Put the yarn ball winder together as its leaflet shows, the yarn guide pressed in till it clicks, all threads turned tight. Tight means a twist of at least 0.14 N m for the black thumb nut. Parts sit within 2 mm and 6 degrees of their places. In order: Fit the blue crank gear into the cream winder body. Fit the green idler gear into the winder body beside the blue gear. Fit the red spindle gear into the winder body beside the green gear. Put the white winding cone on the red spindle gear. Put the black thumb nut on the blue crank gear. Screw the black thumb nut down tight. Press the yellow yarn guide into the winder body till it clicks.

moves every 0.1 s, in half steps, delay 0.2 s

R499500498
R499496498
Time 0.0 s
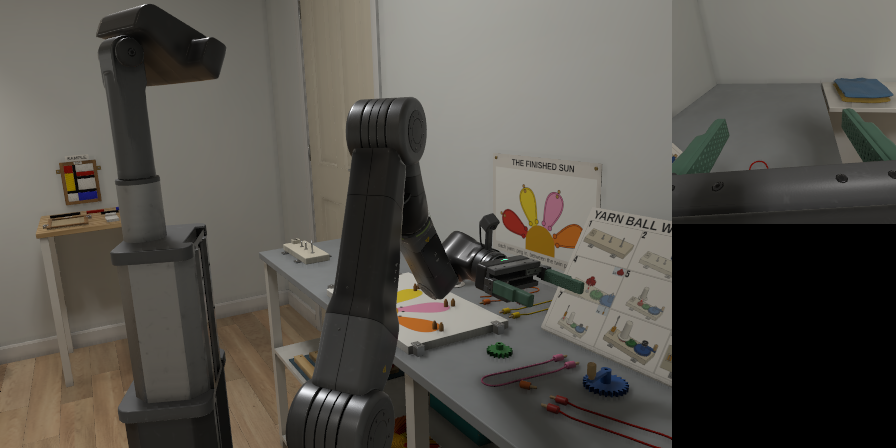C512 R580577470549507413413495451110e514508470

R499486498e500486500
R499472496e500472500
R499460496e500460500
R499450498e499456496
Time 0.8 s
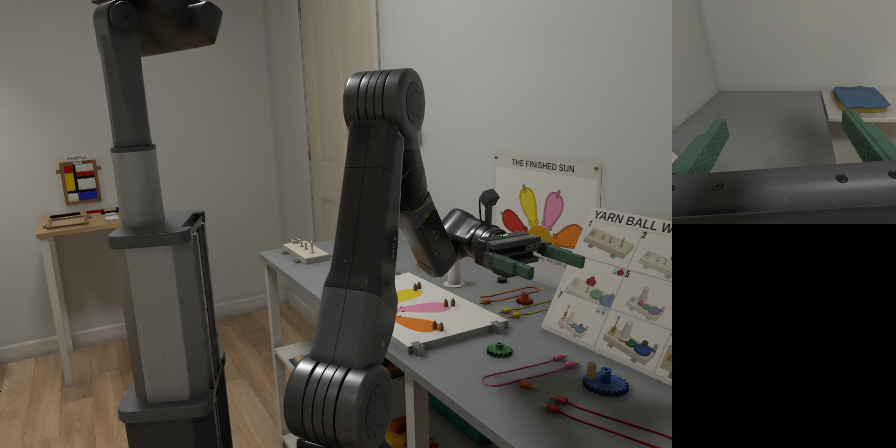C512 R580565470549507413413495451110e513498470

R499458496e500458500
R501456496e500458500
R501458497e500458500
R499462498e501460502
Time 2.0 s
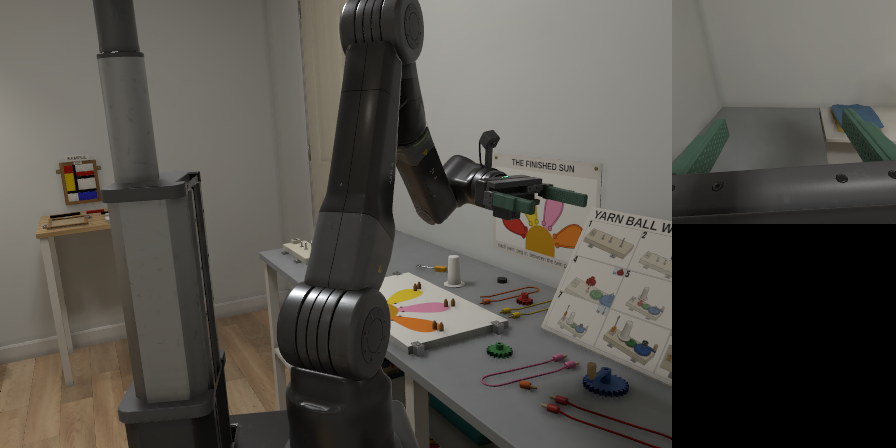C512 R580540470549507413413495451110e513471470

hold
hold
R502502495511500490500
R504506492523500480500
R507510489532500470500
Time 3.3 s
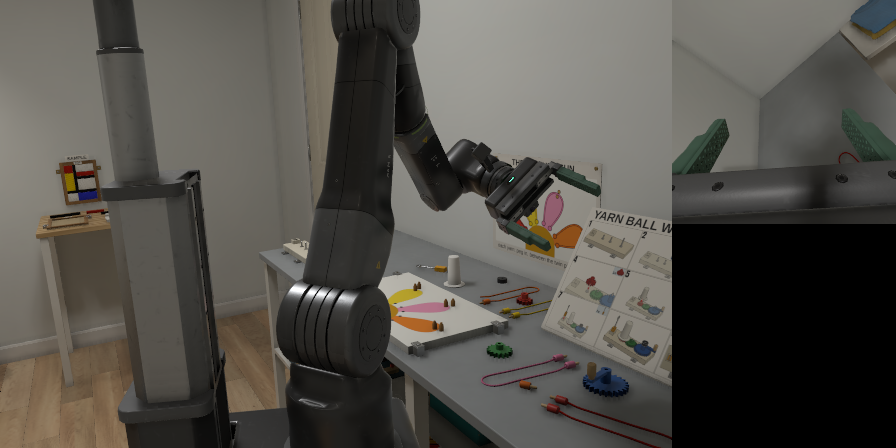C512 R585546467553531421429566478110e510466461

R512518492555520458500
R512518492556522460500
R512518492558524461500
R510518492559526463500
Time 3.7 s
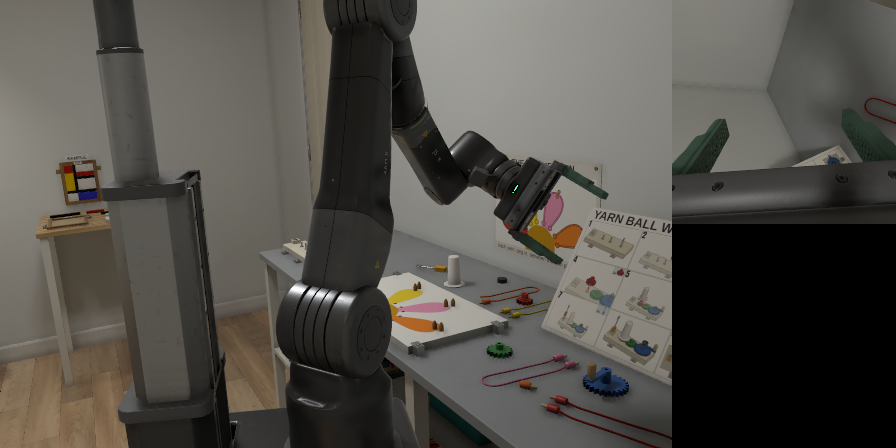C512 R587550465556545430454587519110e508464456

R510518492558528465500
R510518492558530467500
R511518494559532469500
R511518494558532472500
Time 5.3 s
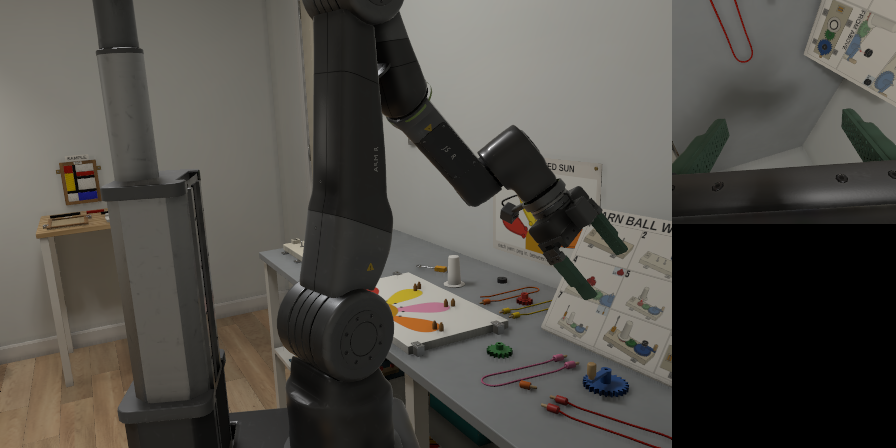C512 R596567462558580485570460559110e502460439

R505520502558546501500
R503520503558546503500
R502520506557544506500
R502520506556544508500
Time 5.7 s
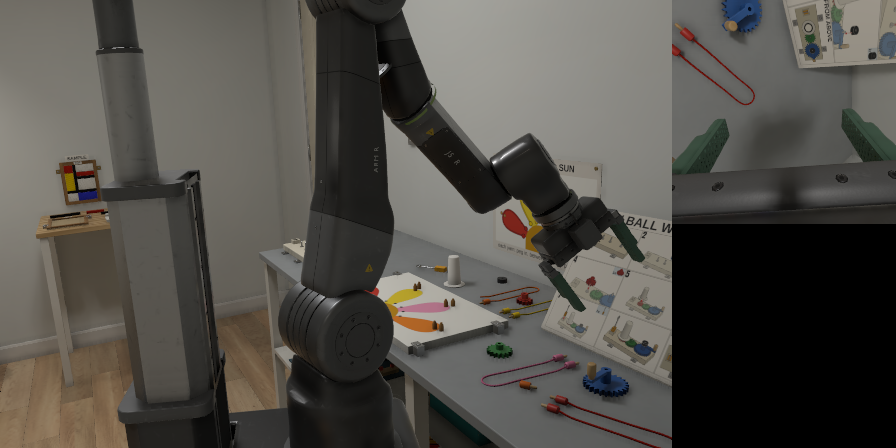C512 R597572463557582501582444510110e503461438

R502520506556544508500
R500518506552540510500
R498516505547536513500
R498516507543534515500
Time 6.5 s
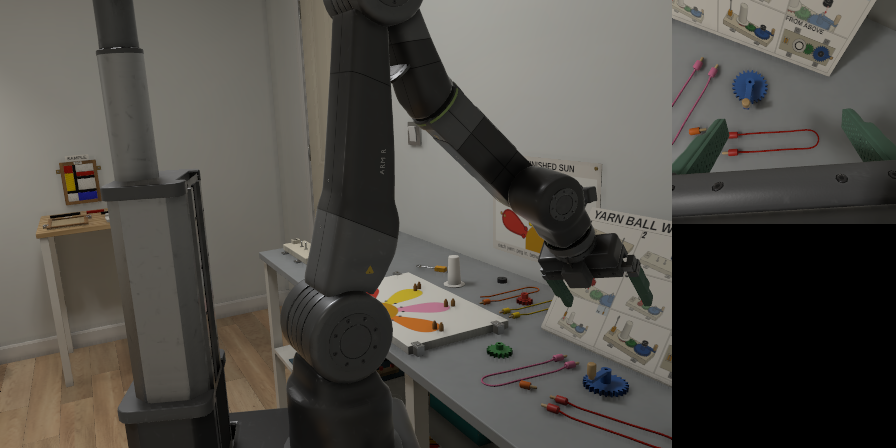C512 R598580465553579530568481429110e508461438

R491560524512508504500
R495584534
R503584533501500502500
R507566527
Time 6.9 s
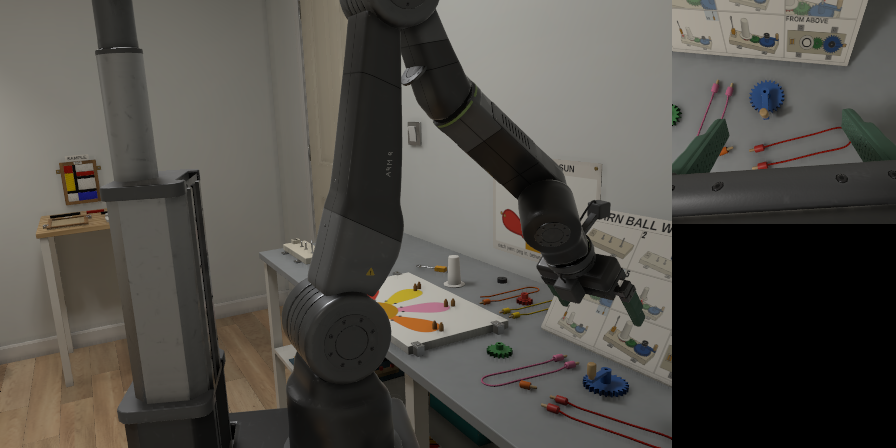C512 R597587469552577537558500419110e515463439

R509548520
R509528514
hold
R500502500
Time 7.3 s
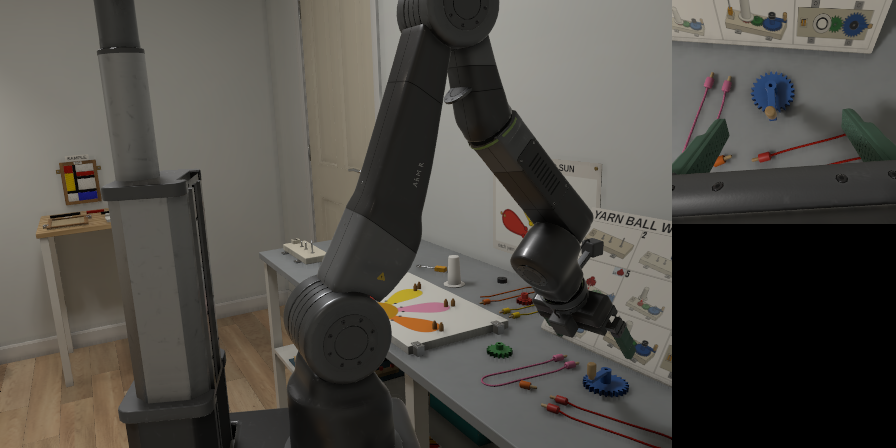C512 R598602475552577537558500419110e532469444

hold
hold
R505510509500500500460
R513522521500500500460
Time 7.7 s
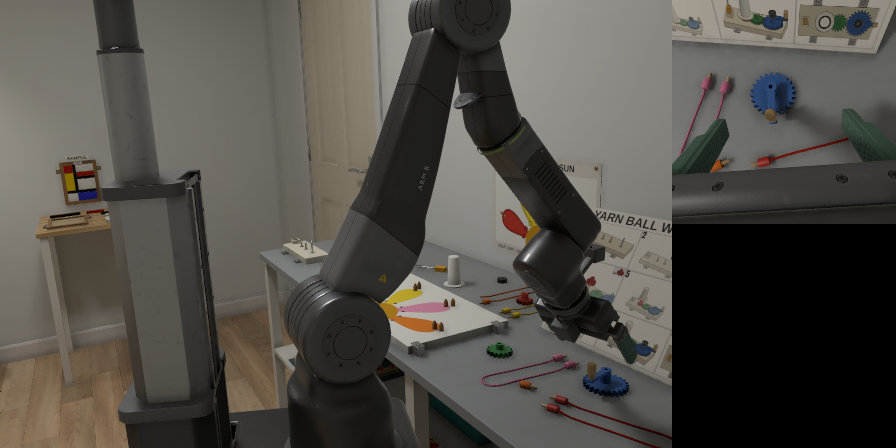C512 R599604476552577537558500419110e535470444

R520534527500500500460
R523538530499498498460
R526544533501498497465
R529546534502498499466
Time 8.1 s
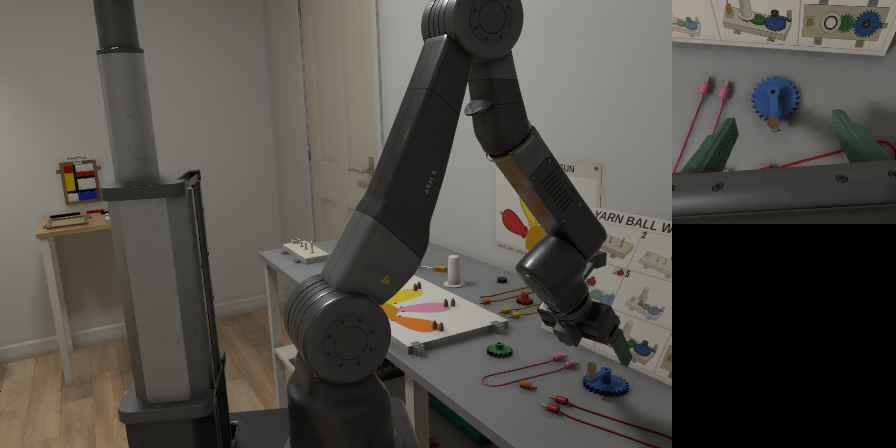C512 R602608479552577537558500419080e541474446

R528544531
R524538528
R520530521
R514524516
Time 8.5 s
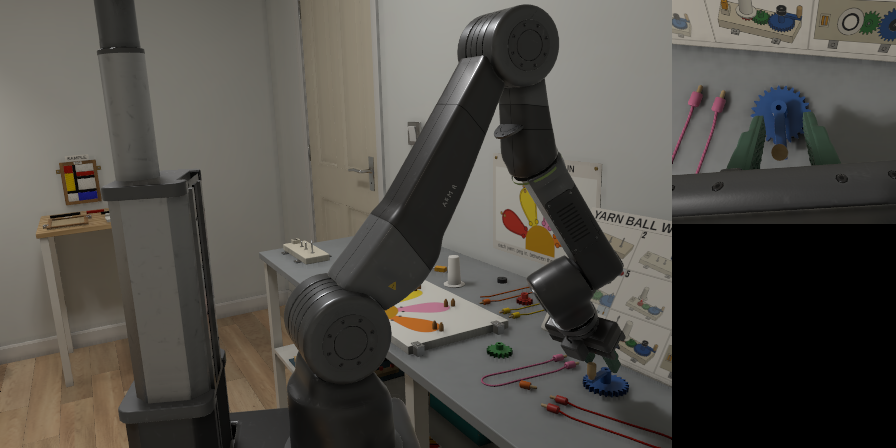C512 R608618487551577538559500419036e553483450

R510516511
R506510506
R503504501
hold
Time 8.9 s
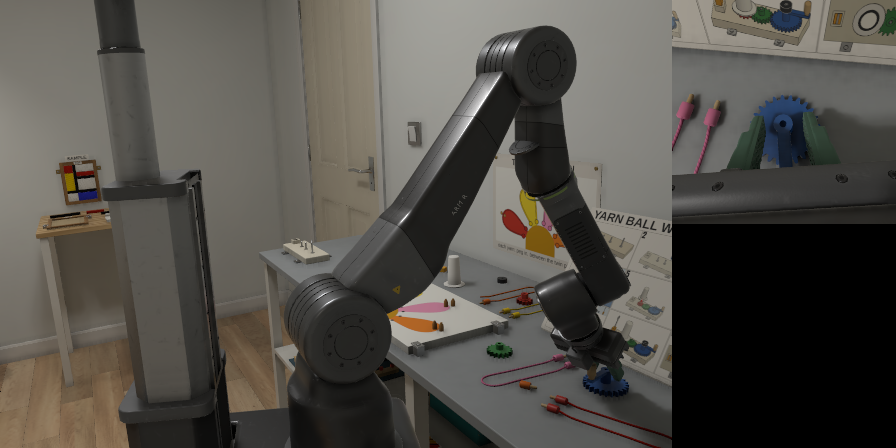C512 R612624491551577538559500419036e560488453

hold
R499500498500500500464
hold
hold
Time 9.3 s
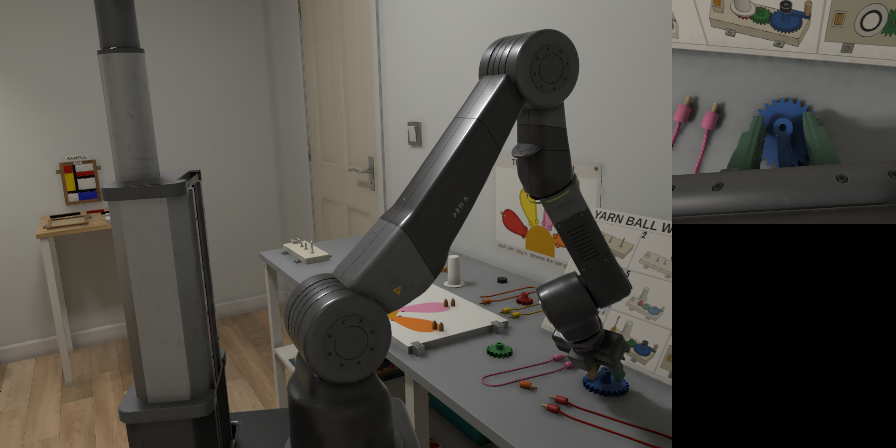C512 R612625491551577538559500419036e560489453

hold
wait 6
R496496499
hold
hold
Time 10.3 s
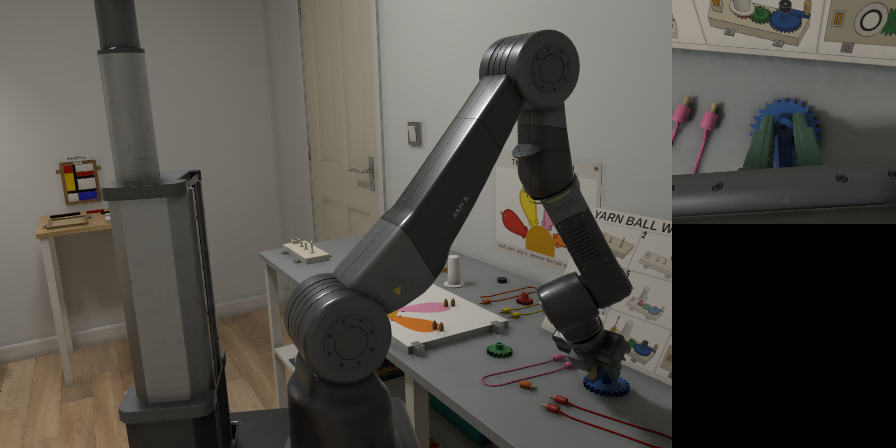C512 R613625491551577538559500419017e561489453

hold
R497478503
R493456509
R487444517498498501500
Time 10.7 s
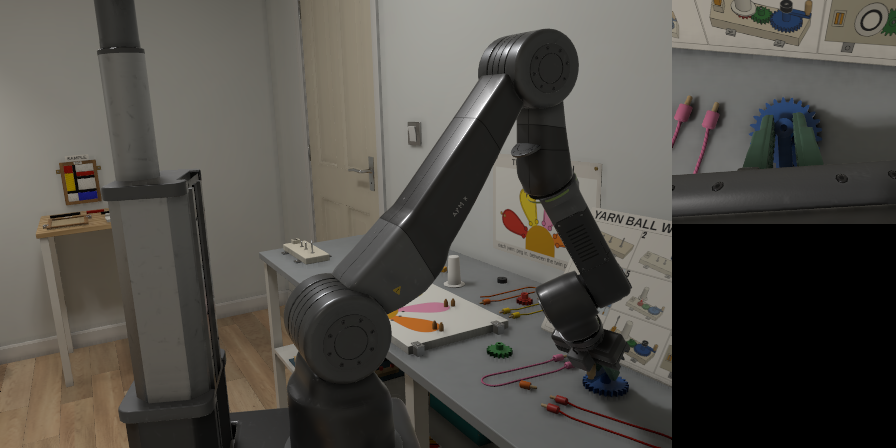C512 R612625491551577538559500419017e560489453

R484446522498494501500
R486452526496488501500
R484460529495480504500
R483462531493474504500
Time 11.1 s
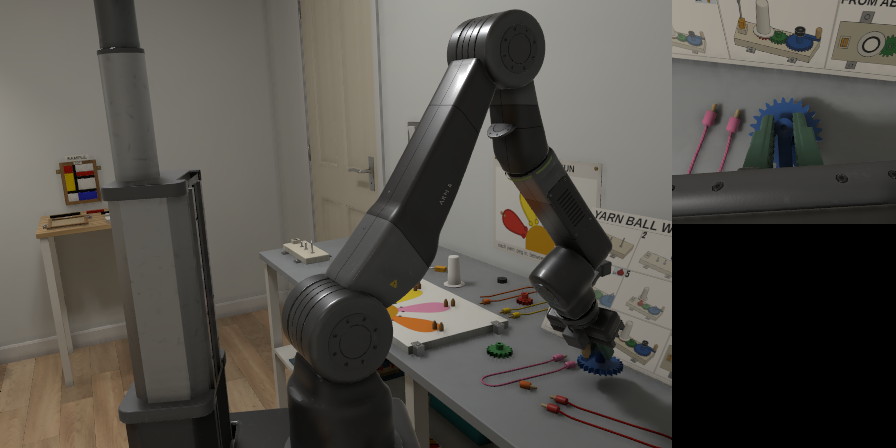C512 R610614494550577539561500421017e549481457

R477458538493470504500
R471456546495466504500
R469458551497462503500
R468464553499460503500
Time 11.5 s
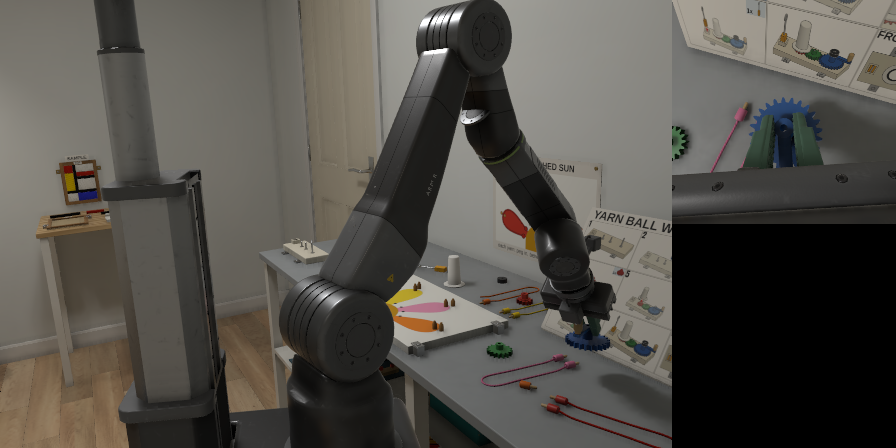C512 R607606502540580544575499434017e539477461

R465476559499460503500
R466488560501462502500
R465496563503462503500
R463496564507460502500
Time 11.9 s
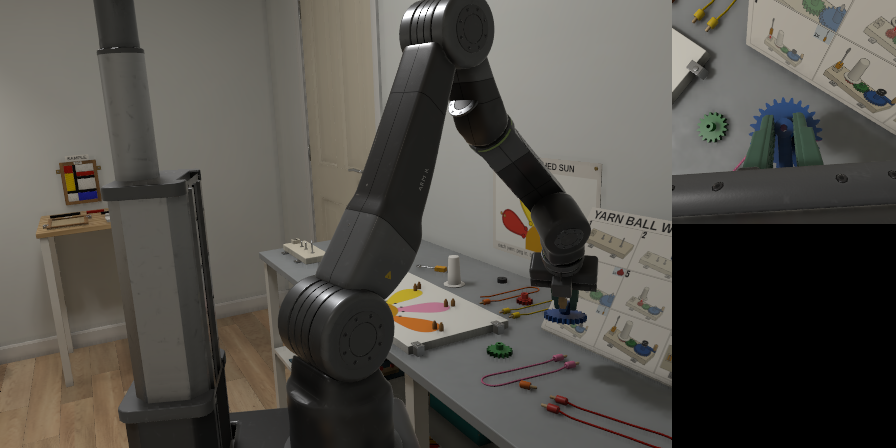C512 R600599514524582552591500458017e534474462

R465496563508462499500
R465496563508462499500
R465496559508464499500
R468496553510470499500
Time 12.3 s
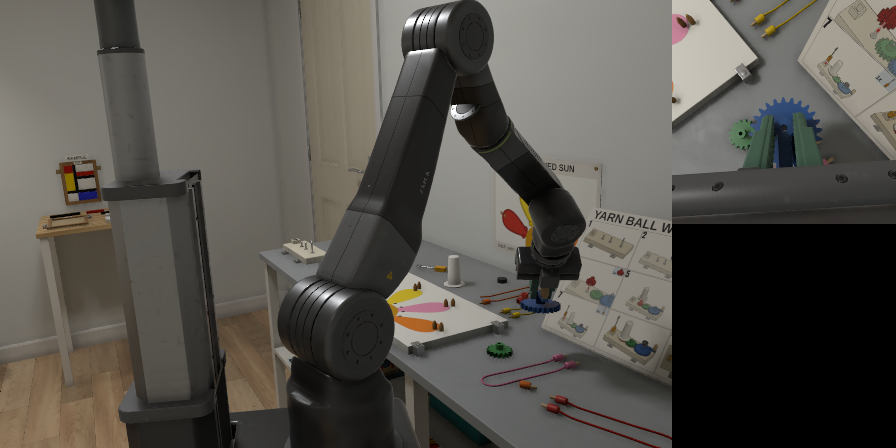C512 R592598528508580559599501485017e536477466

R468496555508482497500
R469496557504492499500
R473498550
R481498536
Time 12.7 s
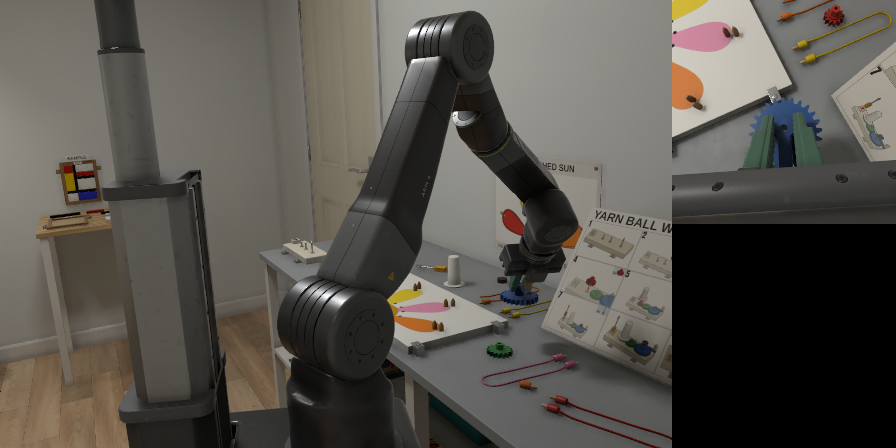C512 R586598540496577564600500507017e537480471

R491498516
R497498503
hold
hold
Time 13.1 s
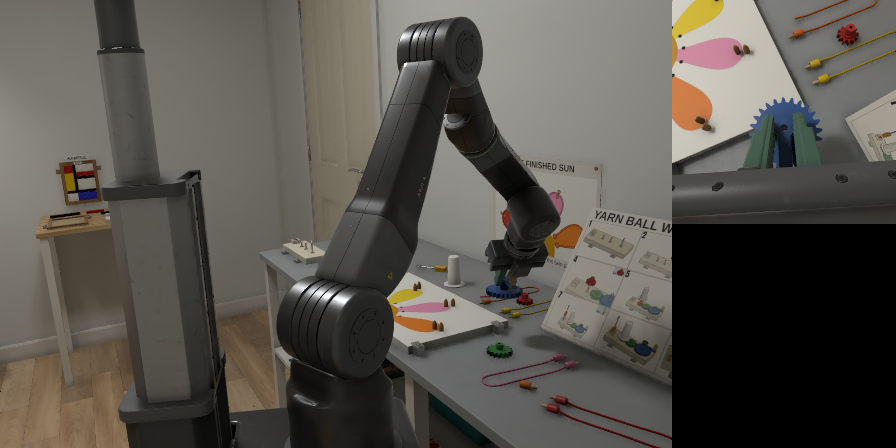C512 R581598549495577564600500508017e535481476

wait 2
B499503501
B495510504
B490521507
B485532511
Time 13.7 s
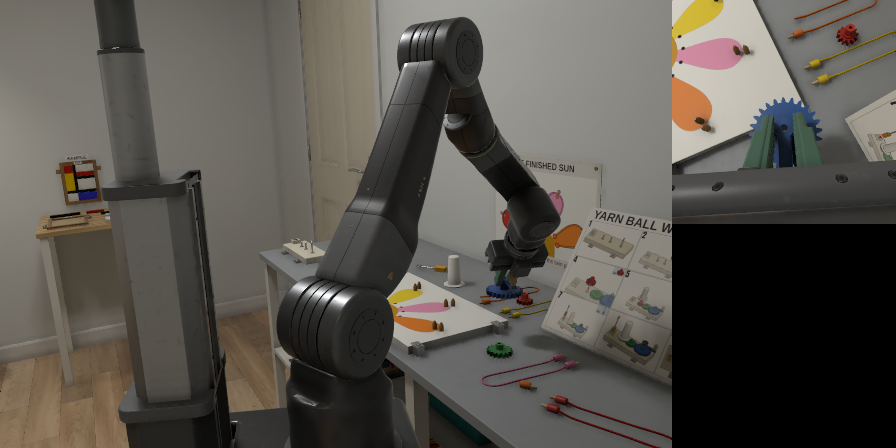C512 R581598549495577564600500508017e535481476

B481541514
B477548517
B474553519
B472557521
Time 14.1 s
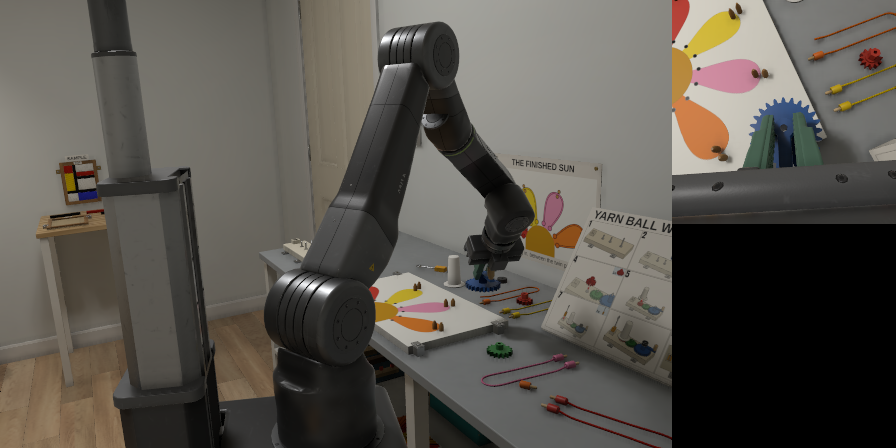C512 R571598564493577564599500511017e527481490

B471559521
B471560521
B472558521
B473554520
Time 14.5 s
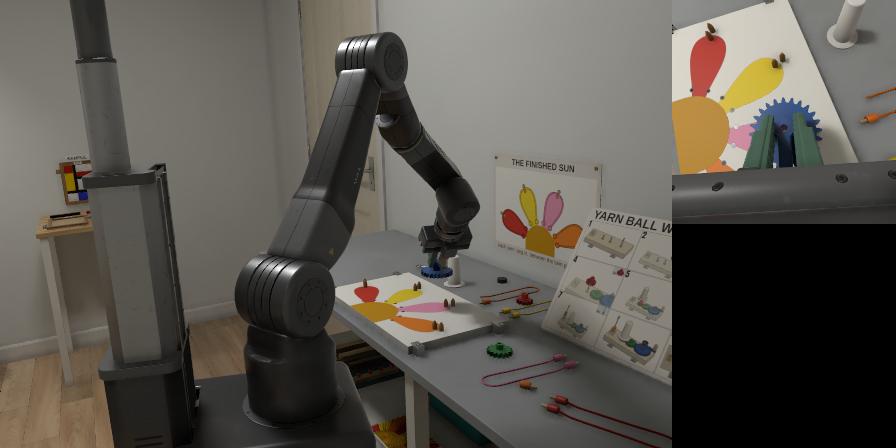C512 R549598593489577563599500517017e509481516

B476548517
B480541515
B485533512
B489524508
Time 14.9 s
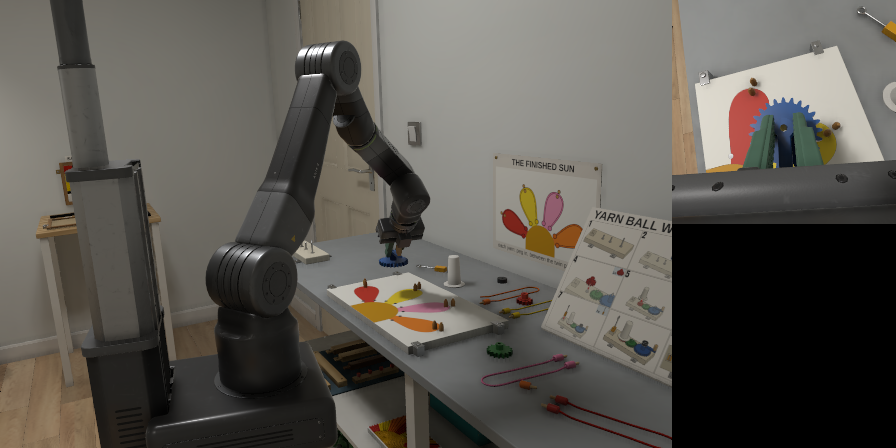C512 R526598620485577562597500522017e491481541

B494513504
B498506502
B501509504
B503520507
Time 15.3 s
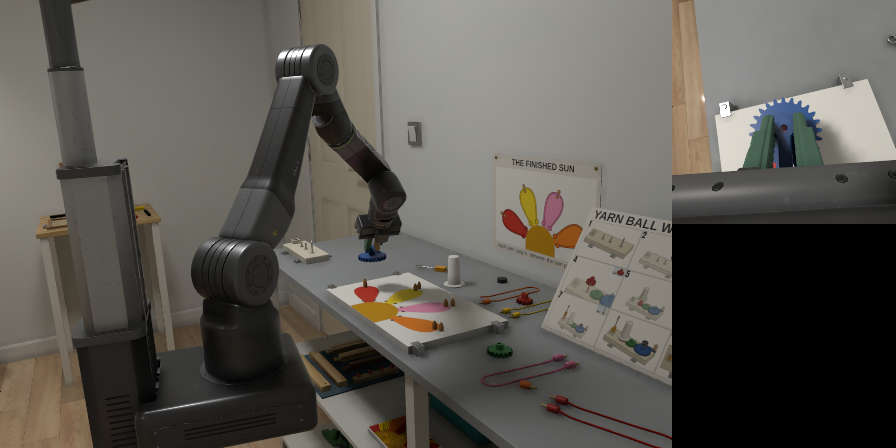C512 R515598632484577562597500525017e482481551

B504533511
B505544514
B506552517
B507558519
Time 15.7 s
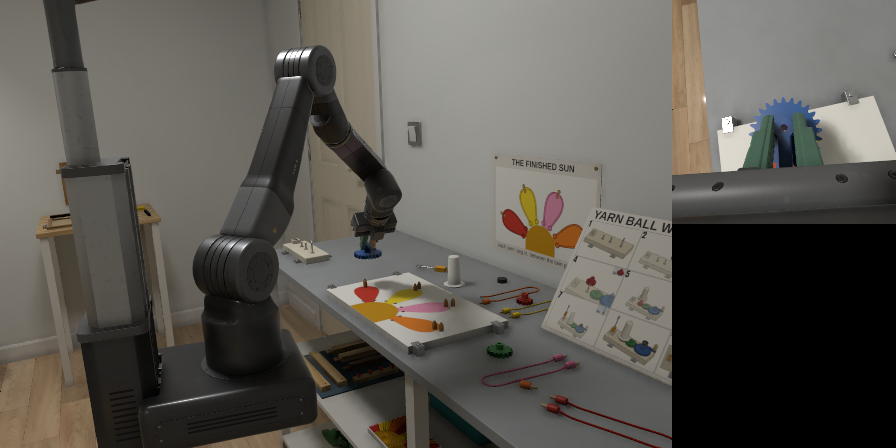C512 R511598641482577562596500527017e480481561

B507563521
B507565522
B507565522
B507563521
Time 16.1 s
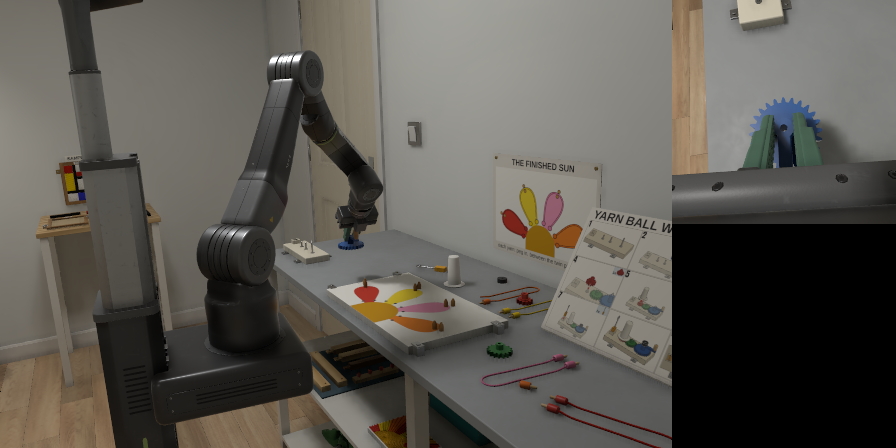C512 R500598670479577561595500532017e473481588

R499496496 B506559519
B506552518
B505544515
B504535512
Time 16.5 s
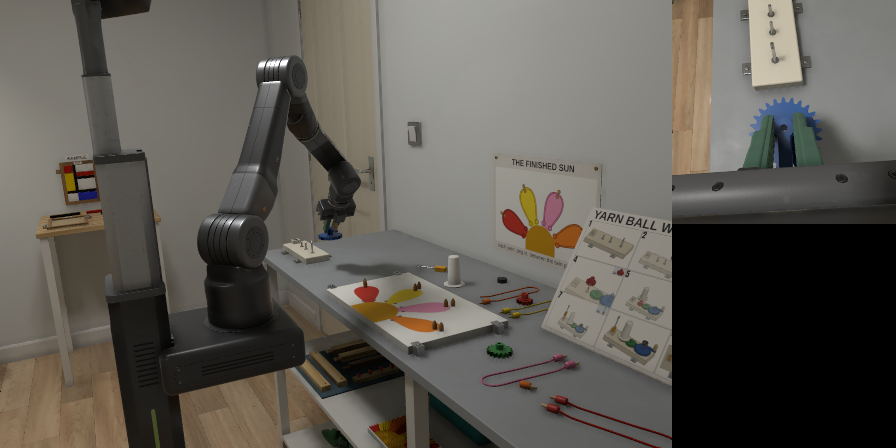C512 R484598702475577559592500538017e463481617

B503524508
B502512504
hold
hold
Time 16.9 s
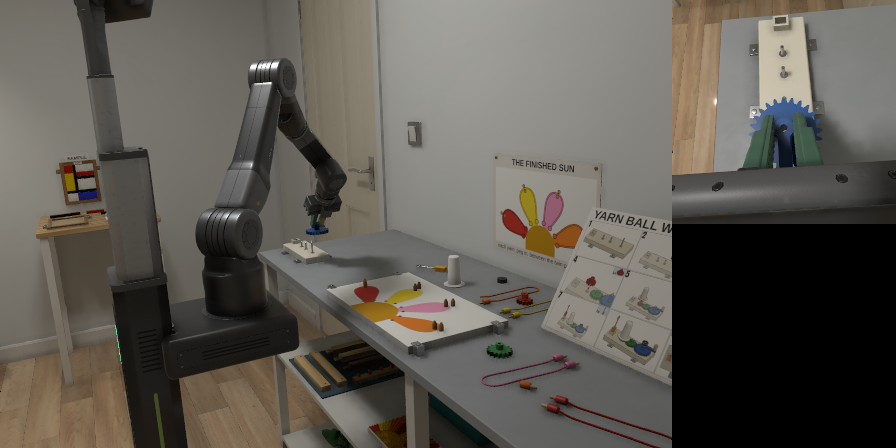C512 R474598719473577558591500542017e457481634

hold
hold
hold
hold
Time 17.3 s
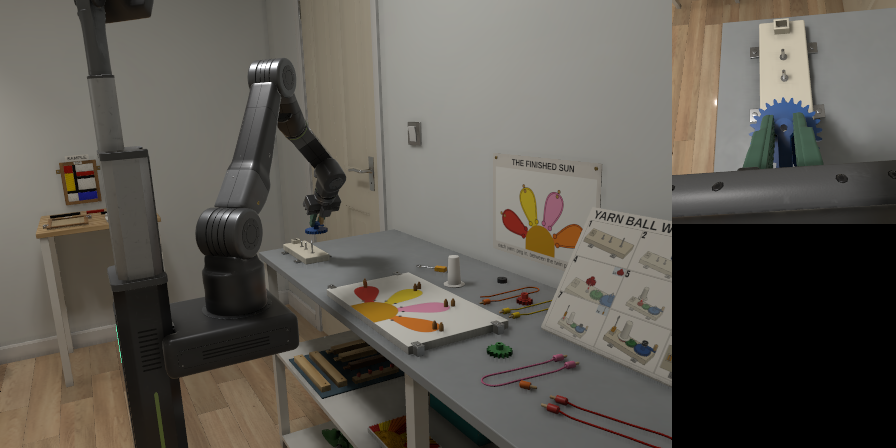C512 R474598719473577558591500542017e456481635

hold
R502498487
R504498480
R503496484
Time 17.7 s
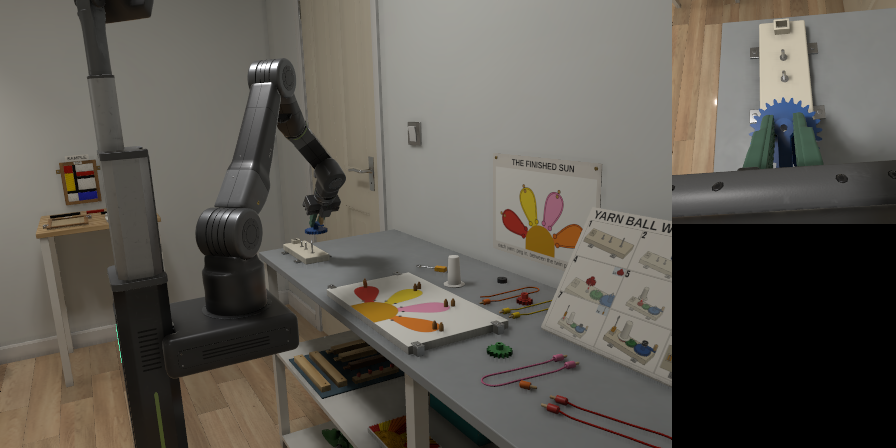C512 R474598720473577558591500542017e456481635

R499498492500498500500
hold
hold
R491502518
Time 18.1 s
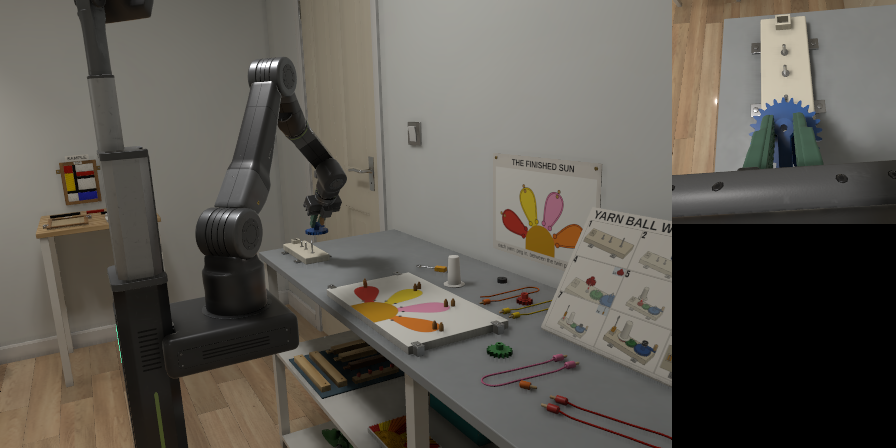C512 R475598717473577558591500542017e457480633

R483508537
R477516550500502500500
R479522550
R483526537502502499500
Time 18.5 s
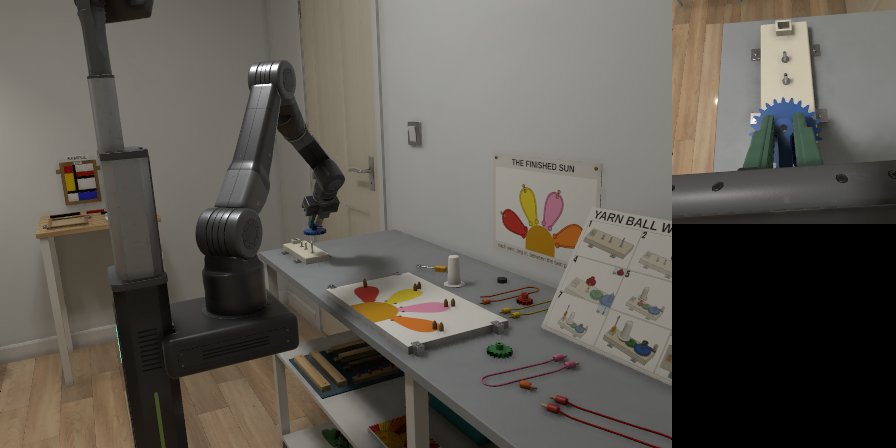C512 R473600723472577558591501542017e456482636

R490526520
R496514506
hold
hold
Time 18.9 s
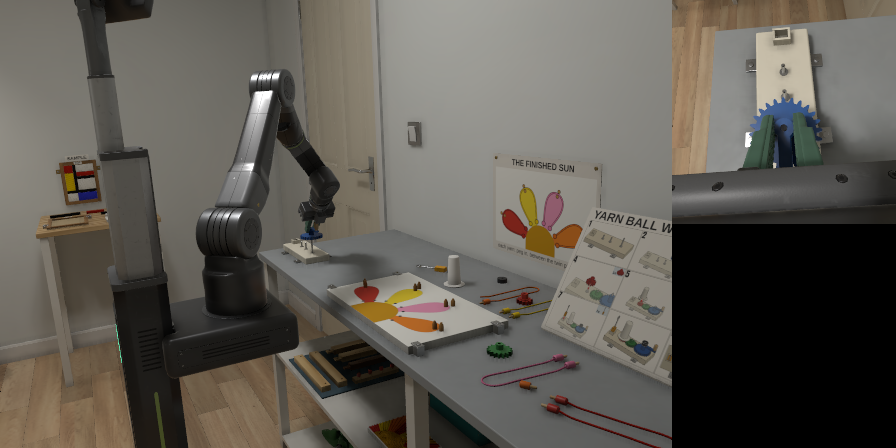C512 R469605730473577558591500541017e455487643

R499498498
hold
R499500498
R500502500
R500506500
R499506498
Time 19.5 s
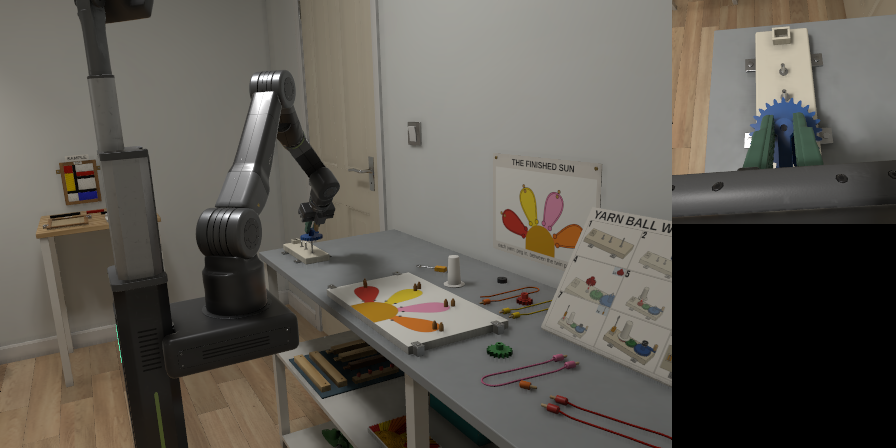C512 R470606730473577558591500541017e455487644

R499506498
R499506498
R499508498
R499510496
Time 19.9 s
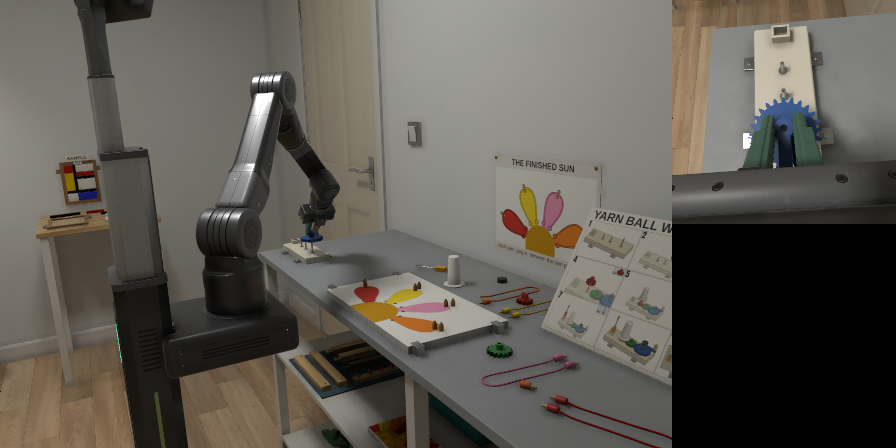C512 R470607730473577558591500541017e456488645

R499510496
R499508498
R499506498
hold
